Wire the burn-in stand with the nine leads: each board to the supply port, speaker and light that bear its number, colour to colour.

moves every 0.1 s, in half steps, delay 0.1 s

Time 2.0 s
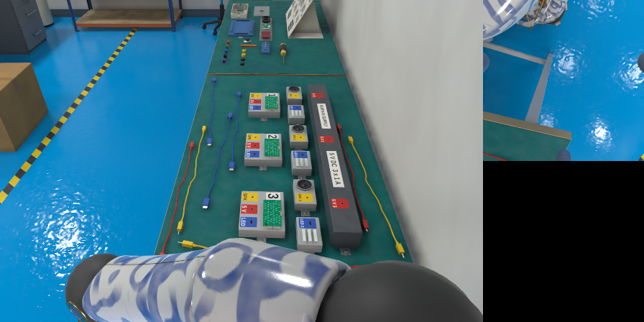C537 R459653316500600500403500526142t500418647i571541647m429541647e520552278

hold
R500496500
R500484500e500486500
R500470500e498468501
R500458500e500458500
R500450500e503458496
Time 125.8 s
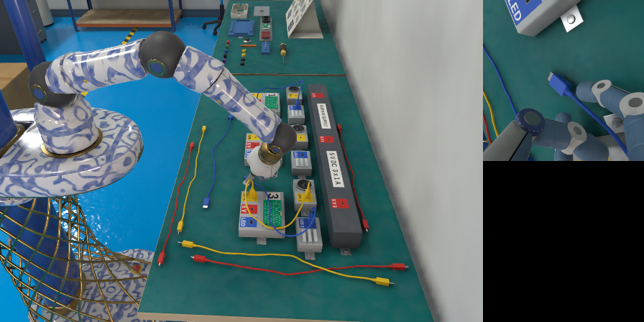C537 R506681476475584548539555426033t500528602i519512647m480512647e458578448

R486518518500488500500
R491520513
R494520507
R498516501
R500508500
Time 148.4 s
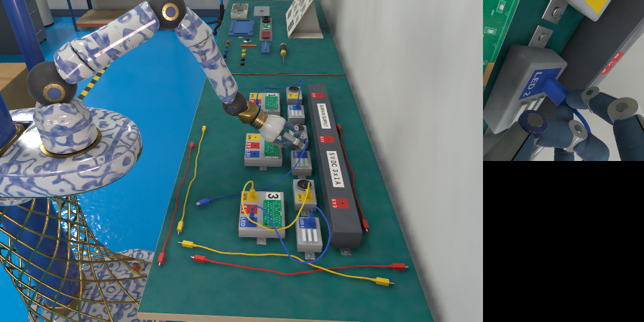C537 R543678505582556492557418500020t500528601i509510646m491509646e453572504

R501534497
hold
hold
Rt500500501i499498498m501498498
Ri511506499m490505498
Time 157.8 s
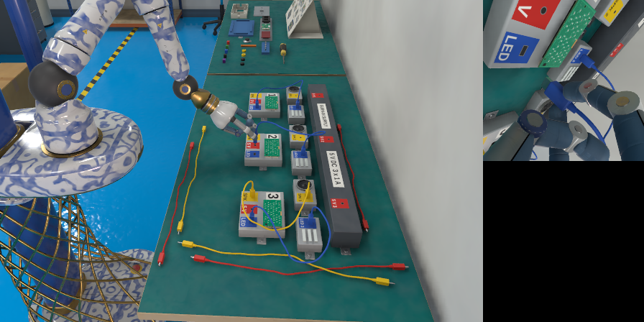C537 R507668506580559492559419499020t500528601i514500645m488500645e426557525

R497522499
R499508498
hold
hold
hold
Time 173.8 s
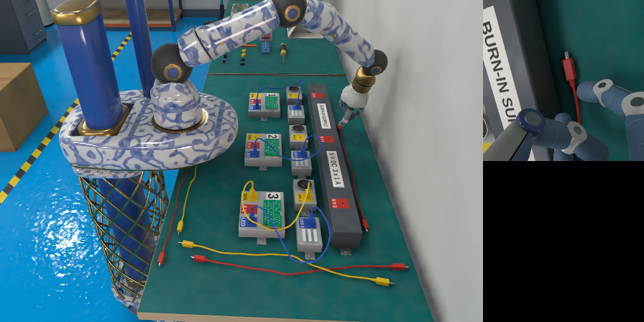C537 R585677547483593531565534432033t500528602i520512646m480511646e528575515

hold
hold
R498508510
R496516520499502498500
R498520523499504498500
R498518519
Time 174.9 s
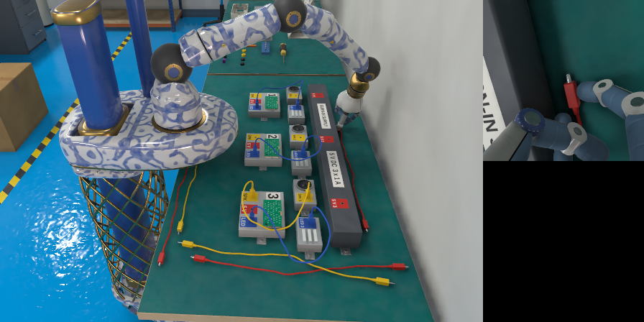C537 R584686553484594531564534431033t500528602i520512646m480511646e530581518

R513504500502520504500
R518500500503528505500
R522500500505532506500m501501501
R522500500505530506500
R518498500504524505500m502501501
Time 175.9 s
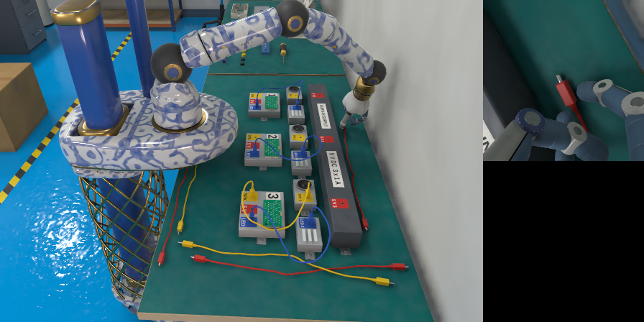C537 R591682551490591540538541417032t500528602i520512646m482512647e530579514

R495484467506500499500
R500492480
R499498494500500500500
hold
hold
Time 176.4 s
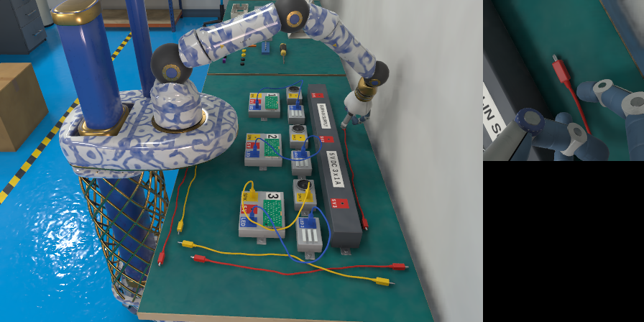C537 R590679546491590543538543418033t500528602i520512646m481511646e530576510

R500508513498502505500
R497516526497506508500
R497520530496508511500
R498520528496506511500
R498524523
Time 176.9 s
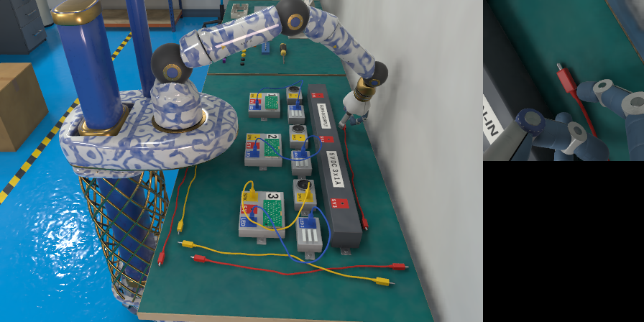C537 R589683551486590542532544416033t500528602i520512646m481511646e531582514

R498526519
R498524510
R500522504
hold
R498508501i501501502m499502501
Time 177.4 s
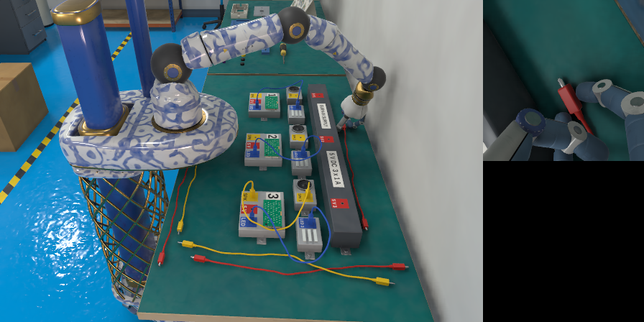C537 R589688554485590541531544415032t500528602i519511645m481510646e532587516

Ri502502503m499504502
Ri503504504m498506503
Ri489496501m511498501
Ri487494498m514496498
Ri484494496m516496497
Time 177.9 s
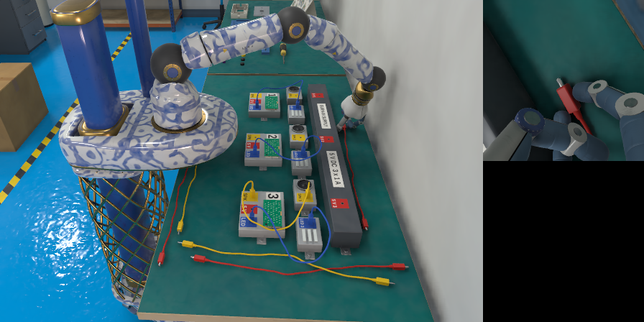C537 R589688554486590541531544415025t500528602i515507647m484508647e532586516

Ri481493491m518495493
Ri479494488m520495491
Ri479496488
Ri479499489m519497491
hold
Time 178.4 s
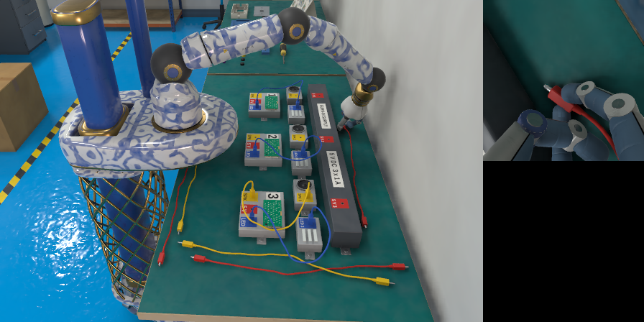C537 R589689554485590541531544415018t500528602i511500645m489504646e532587516

Rt500500499i480501490
hold
Rm519496490
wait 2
Rt500500501i483497489m516493489
Ri482496489m517492489
Rm517493489
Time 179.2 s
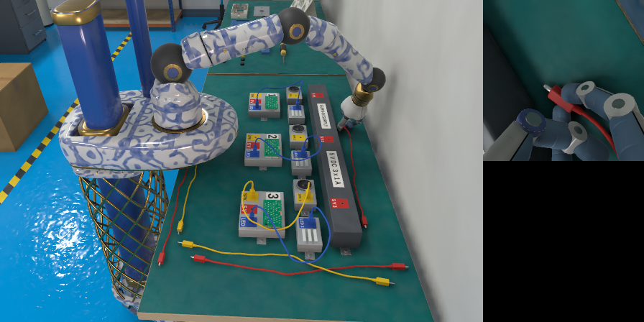C537 R589689554485590541530544415018t500528602i511500645m489504645e532587516

Ri483500491m516496490
Rt500500499m516496490
hold
Rm516495490
hold
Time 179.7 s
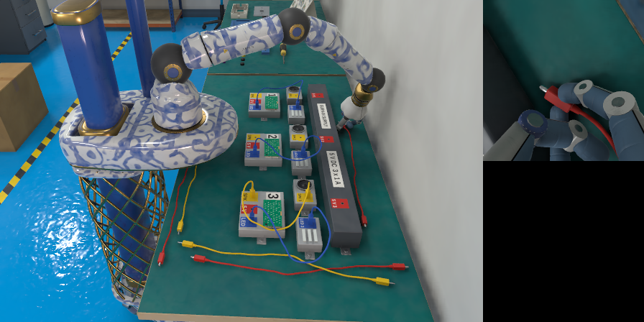C537 R589689554485590541531544415018t500528602i511497643m489501644e532587516

hold
R500486500
R500470500
R498448496498498492500
R494430492494494483500
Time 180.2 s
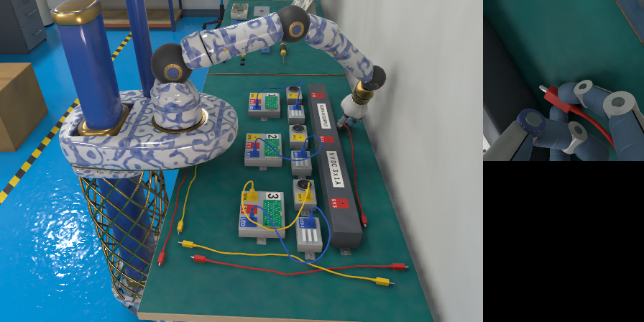C537 R589686554486590541531544415018t500528601i511497643m489501644e531585516

R487420486488490466500
R483424479482484453500
R479434474476480449500
R477444471473480448500
R474456468470482450500
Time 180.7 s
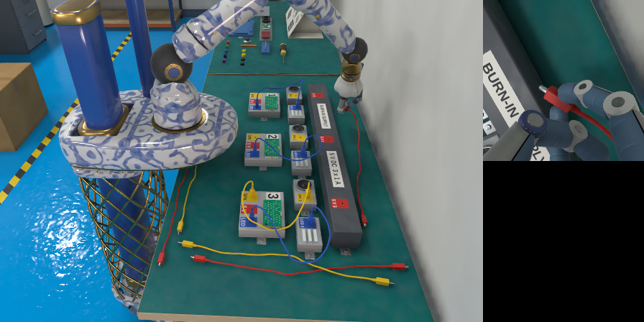C537 R586667549514595530551519416018t500528601i511497643m489501644e517556517

R470468461466482452500
R469480457462482452500
R470490455460484453500
R468496455457486456500
R469500453454488458500
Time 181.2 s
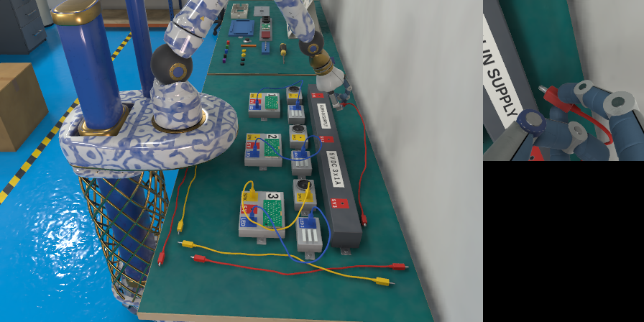C537 R580659538553584507562467429018t500528601i511497643m489501644e499541525

R468502451452490459500e463534604
R468502447450492460500e471550602
R466502441447496463500e476568609
R466504443448498465500e481588611
R471520452452500469500
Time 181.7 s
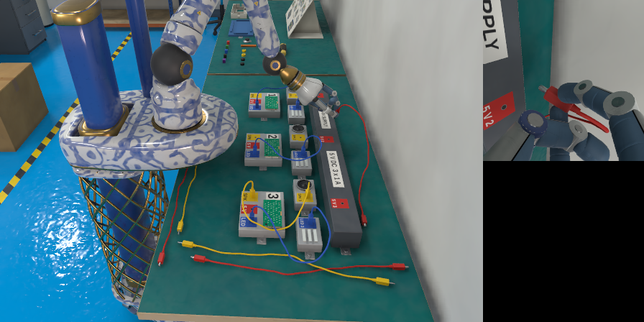C537 R571658524581557483547421459018t500528601i511497643m489501644e489549550

R478538464462500476500
R489540481478500486500
R497532493
R500520496497502499500
hold
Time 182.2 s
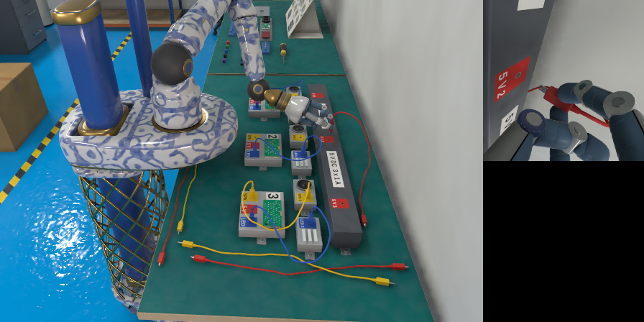C537 R567666515589535471531406483018t500528601i511497643m489501644e490574568

hold
hold
R499508503504500503500
R497518504507500506500
R496518502
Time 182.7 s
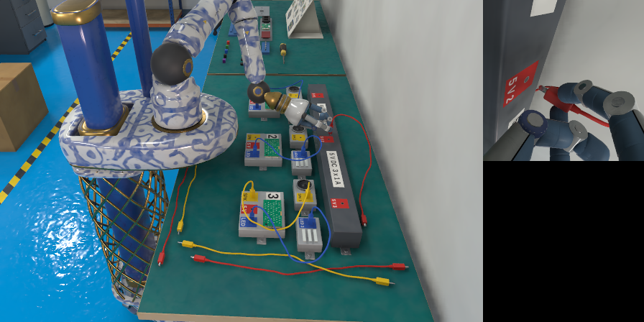C537 R567668516588537471533407481018t500528601i511497643m489501644e491574568

R498514501
R500510500
R500510500
R500514500
R498516501
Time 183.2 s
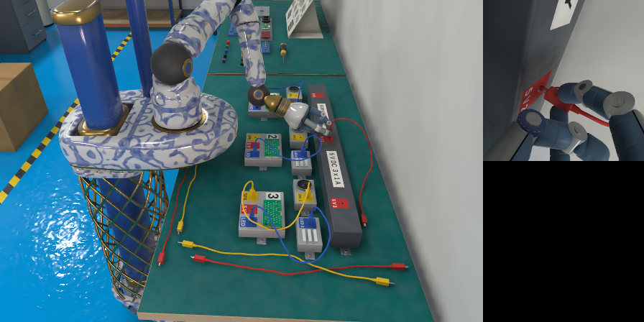C537 R566671516588537472533408481017t500528601i511497643m489502644e492577568

R500512500
hold
hold
R499504498
R496506497
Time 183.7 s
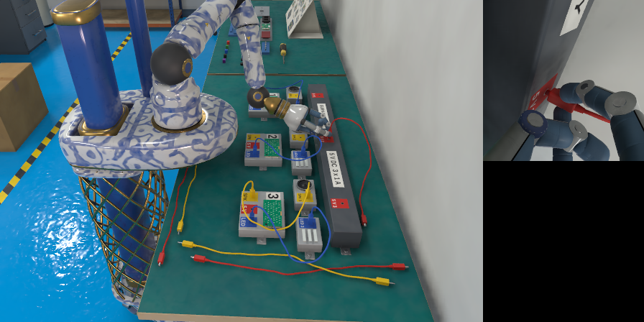C537 R566673516588537472533408481018t500528601i512498644m490504644e492578569

R498508496
R499510498
R499512498
R499512498
R502510499
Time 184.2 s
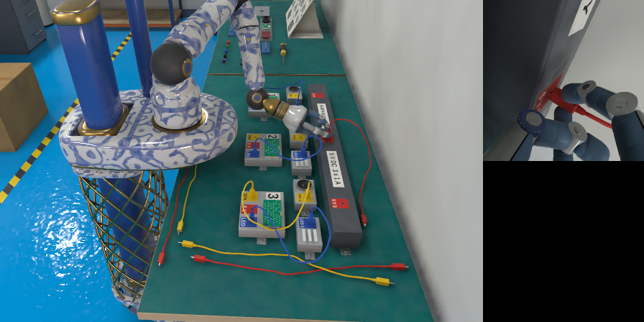C537 R565674516588537472533407481018t500528601i512500644m490505644e492580569

R502508499
hold
hold
Ri509505499m491505499
hold
Ri510505498m490505498
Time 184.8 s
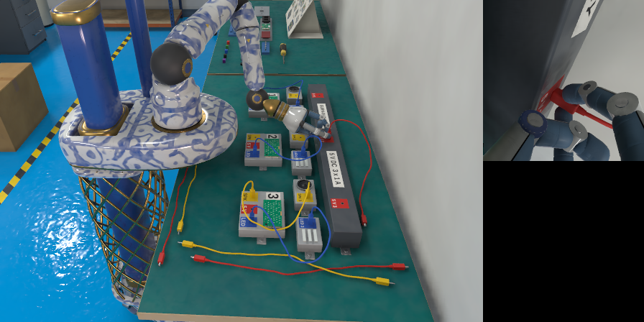C537 R565675516588538472533408481022t500528601i514503643m488507643e493581569

Rt500500501i511507500m489506500
Ri504505502m495503502
Ri499504504m499501504
Ri496502503m503499503
hold
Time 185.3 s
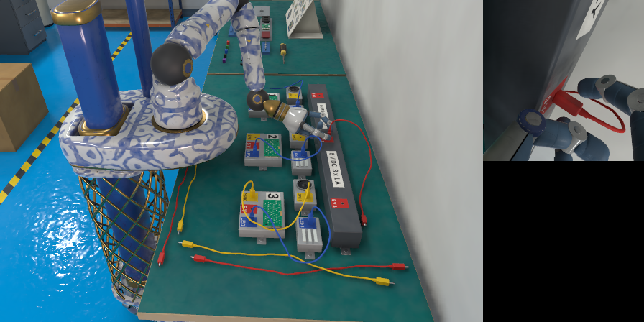C537 R566675516588538472533408481037t500528602i524510645m477513644e493581569

Rm502499501
hold
hold
R490490502
R484478503
R485456501497500499500
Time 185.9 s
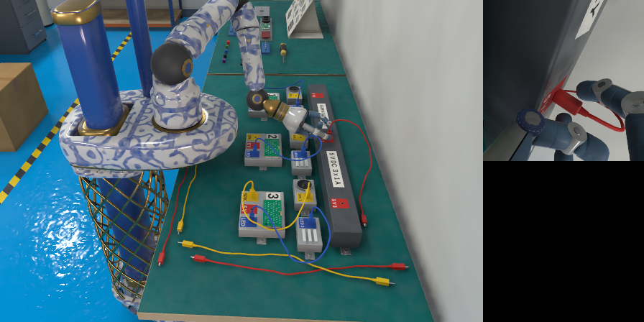C537 R564674516588538472533408481033t500528602i520511646m480512647e491578569

R495438489494500501500
R531434468486500502500
R567440446477498502500e518472474
R584450429472498507500e535488470
R578460421470496512500e543490464
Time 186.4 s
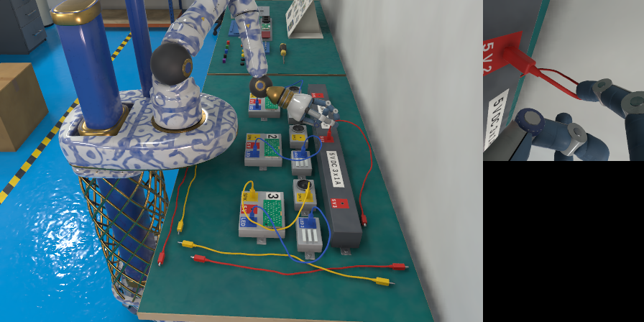C537 R573658508588535468535407494033t500528602i520511646m480512647e493567563

R568468410470494521500e548484453
R558476404471494532500
R548486404473492541500
R536492408478488548500
R528496414484486554500
